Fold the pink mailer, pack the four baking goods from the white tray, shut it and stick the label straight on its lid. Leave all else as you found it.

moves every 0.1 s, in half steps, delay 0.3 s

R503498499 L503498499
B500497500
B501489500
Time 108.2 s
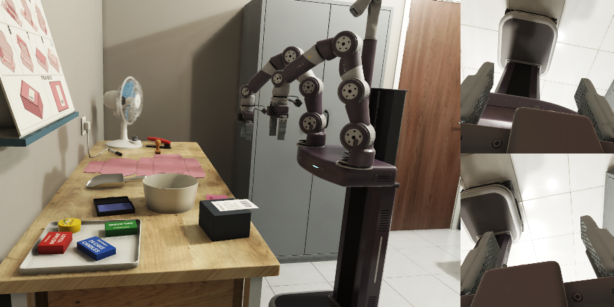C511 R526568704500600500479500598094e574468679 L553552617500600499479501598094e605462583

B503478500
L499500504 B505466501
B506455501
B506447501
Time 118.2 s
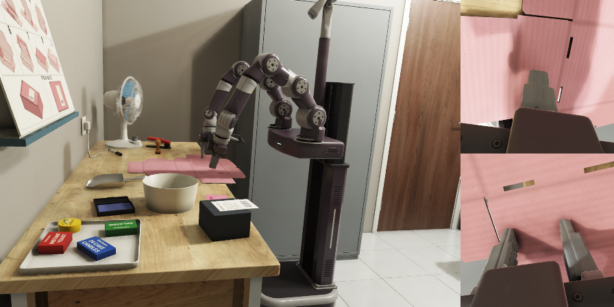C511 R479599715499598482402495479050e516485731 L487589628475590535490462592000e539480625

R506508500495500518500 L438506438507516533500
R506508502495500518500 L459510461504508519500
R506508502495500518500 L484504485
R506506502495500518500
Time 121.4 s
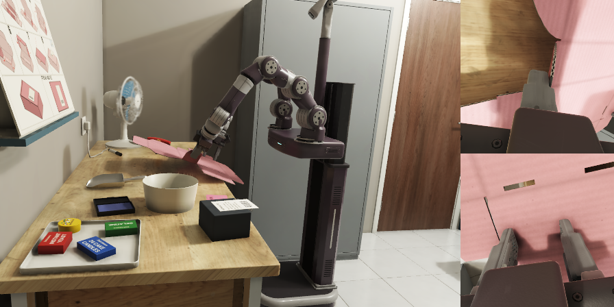C511 R480599715469592476409464481050e535488735 L468579631456581539495455589000e538483624

R497508497504500472500 L470532546477496487500
R497508497505500476500 L474540546478500490500
R498510495503500482500 L479548543478500490500
R498510495501500485500 L483550539480500490500
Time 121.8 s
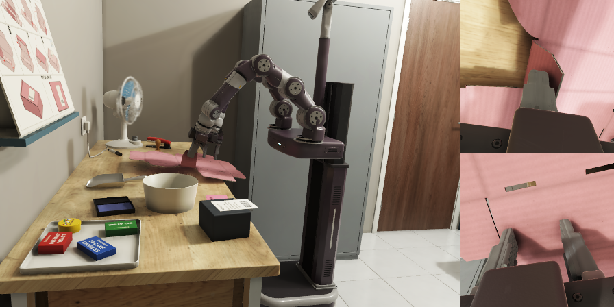C511 R480599715490598480403486479050e520483732 L463583641464591519478472593000e534481636

L489542528484500492500
L495534519488500493500
L498530512489500494500
L498528510491502495500
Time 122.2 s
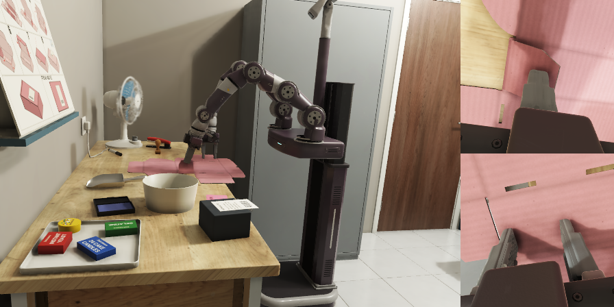C511 R480599715504599484402500479049e515484731 L459593649472596505477488596000e527489646

L500518504494500498500
L502502501500500500500
L505476487511500506500
L509452471522500510500
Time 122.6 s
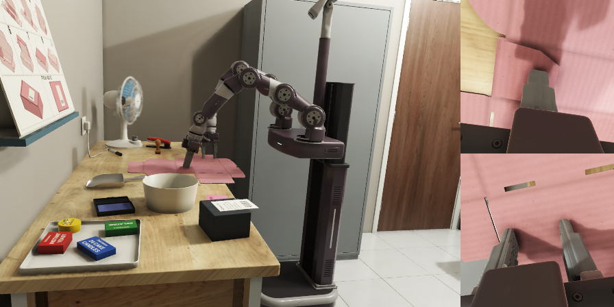C511 R480599715503599483402500479049e514484731 L458598652476597498477496597000e523495650

L514446452527498514500
R501504498 L516458442528498515500
R500474496499500497500 L517476434529500513500
R499442491497506497500 L517488434524504511500
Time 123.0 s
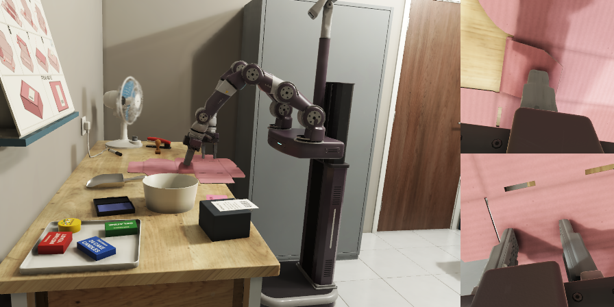C511 R480599715503599483402500479049e514484731 L459592648471595507477486596000e526490647

R499442474495530490500 L532498450491518501500
R500466455494554483500 L547502471456534487500
R499486446492566476500 L563502492440548484500
R493492444492568476500 L573498506445556488500
